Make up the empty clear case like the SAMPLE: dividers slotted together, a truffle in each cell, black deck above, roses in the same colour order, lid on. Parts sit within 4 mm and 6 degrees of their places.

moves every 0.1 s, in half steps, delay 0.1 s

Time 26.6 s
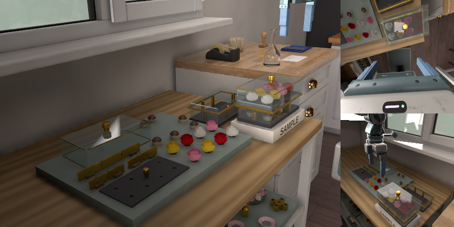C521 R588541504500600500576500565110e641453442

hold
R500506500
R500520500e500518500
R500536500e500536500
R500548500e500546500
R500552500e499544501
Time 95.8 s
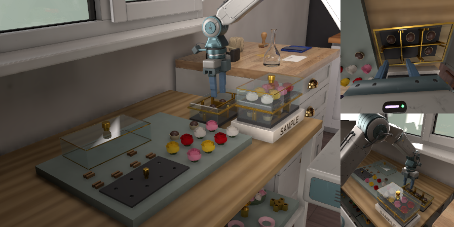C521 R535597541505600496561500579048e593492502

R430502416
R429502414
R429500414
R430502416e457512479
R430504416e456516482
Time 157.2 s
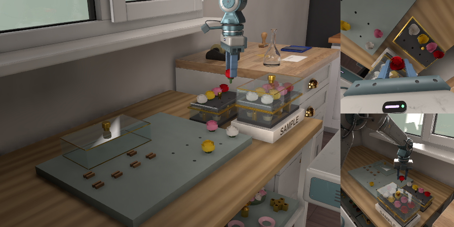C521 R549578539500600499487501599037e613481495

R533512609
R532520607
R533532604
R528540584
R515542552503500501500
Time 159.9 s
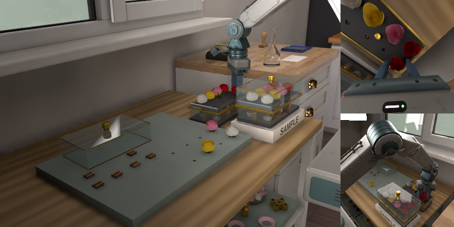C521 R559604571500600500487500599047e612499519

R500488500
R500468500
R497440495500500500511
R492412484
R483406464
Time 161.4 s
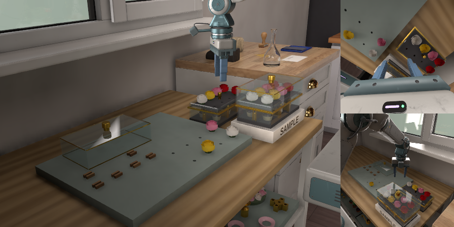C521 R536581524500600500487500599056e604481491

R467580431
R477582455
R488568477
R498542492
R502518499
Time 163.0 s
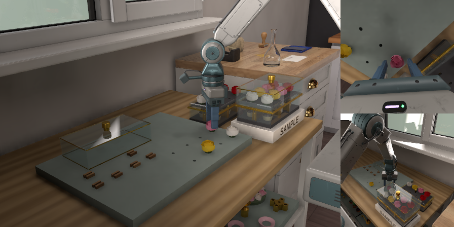C521 R530613511500600500487500599056e589491499

R500504500
hold
R501498502500500500478
R500500500
R500500500
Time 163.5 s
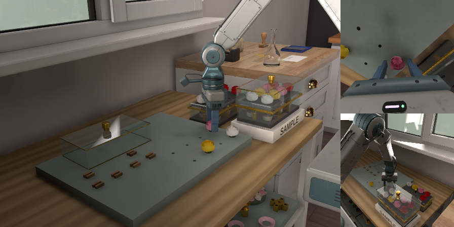C521 R530614511500600500487500599038e588492499

R500500500500500500495
R500498500
R500486500
R500466500e521488496
R502436503e535474488
R503410510
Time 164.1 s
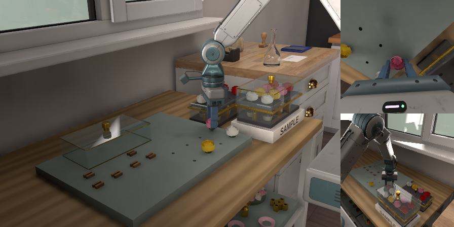C521 R530609511500600500487500599037e593489498

R510400524
R519406542
R529424567
R537444583
R541468594
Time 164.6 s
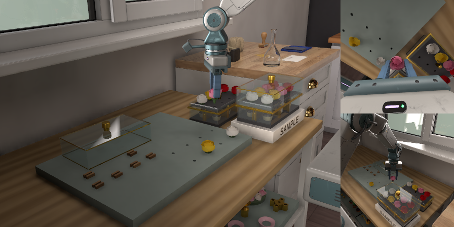C521 R534586522500600500487500599037e604482494

R544484600
R544496602
R545504604
R545512601
R541520594
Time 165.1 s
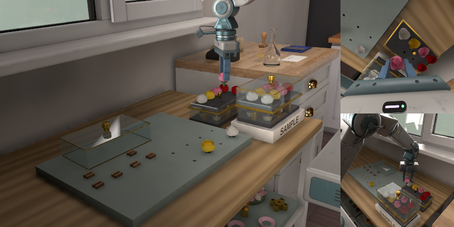C521 R546583548500600499487501599037e609487503

R530526568
R517528539
R507518515
hold
R500502500
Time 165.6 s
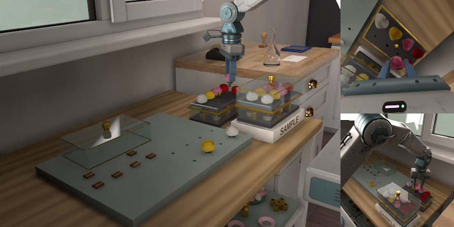C521 R551589560500600500487500599037e610491509

hold
R500500500
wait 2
R499518498e503510510
R497536499
R500548500
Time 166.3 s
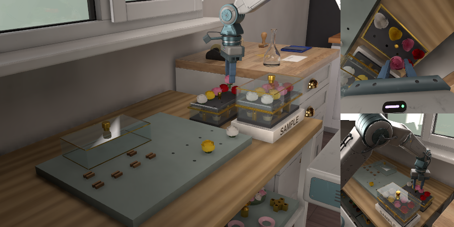C521 R551591560500600500487500599037e610492510

R500548500
R500542500
R500530500
R499522498
R500518500
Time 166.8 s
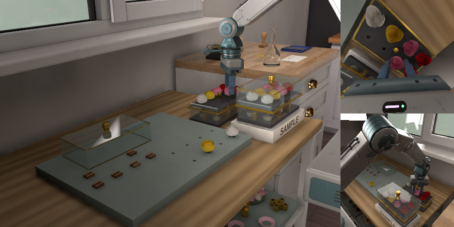C521 R551602560500600500487500599037e608496515

R500512500
R500504500
hold
hold
R500502500500500500510
R500502500500500500508
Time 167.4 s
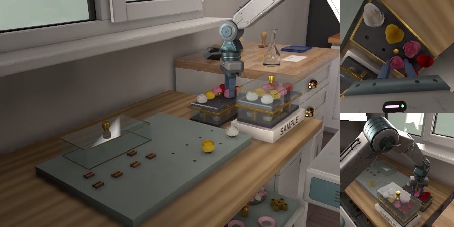C521 R551603560500600500487500599040e608497515

hold
hold
R500488500
R500468500
R498442489500502500511
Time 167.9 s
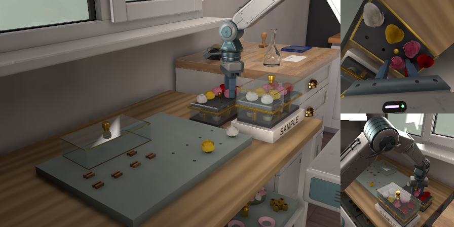C521 R551603560500600500487500599045e608497515

R490420469500504500500
R480420440500508500500
R471440414500512500500
R465466397500514500500
R463480389499516498500
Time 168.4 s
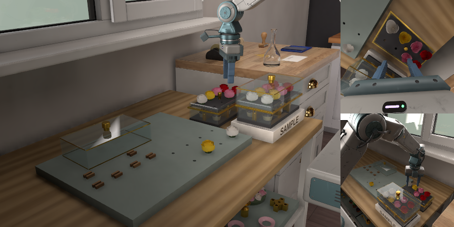C521 R547585546500600500494500600056e609484499

R464490386497516499500
R465496388498518501500e488478453
R465498388500518500500e487482456
R462500387500518500500
R462504387497518499500
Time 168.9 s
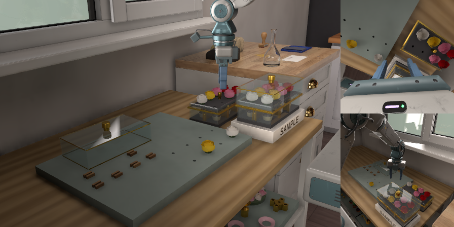C521 R537583517500600500510500600056e605479486

R465508388497518499500
R465514388498518501500
R465520388500518500500
R466532394500516500500
R469552402500514500500
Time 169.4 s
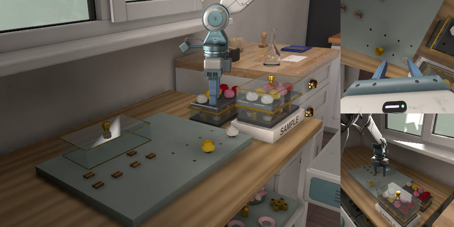C521 R528586490500600500525500597056e599478479

R476560426498512501500
R487558459497508499500
R495540484
R500518496
R500504500501500502500
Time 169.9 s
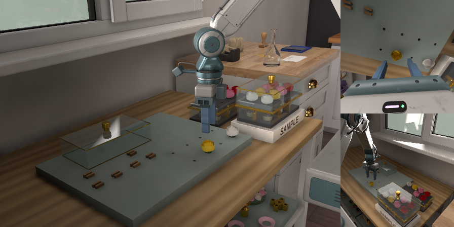C521 R523600474501600499534500594056e587482478

hold
R500500500
hold
hold
hold
R500514500
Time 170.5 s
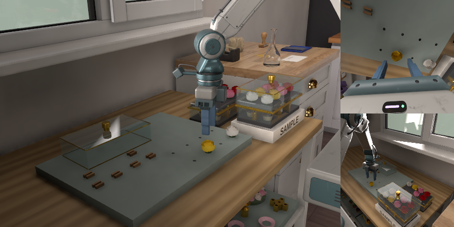C521 R523600474500600500534500594056e587482478

R499532498
R499552498e468524520
R499562498
R502552499
R501532497
